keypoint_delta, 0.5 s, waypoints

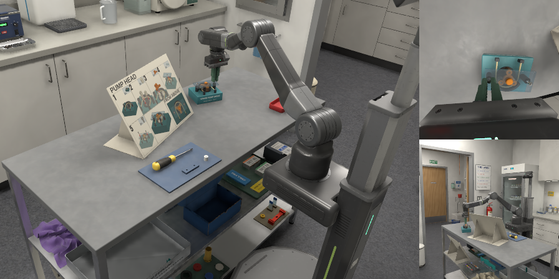R 74 803 1790, -1 100 0, -82 0 -57, 8. Base. Camera 901, 3 54 84, 100 -6 0

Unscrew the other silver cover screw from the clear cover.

R499501500474499503528499495 B500500500
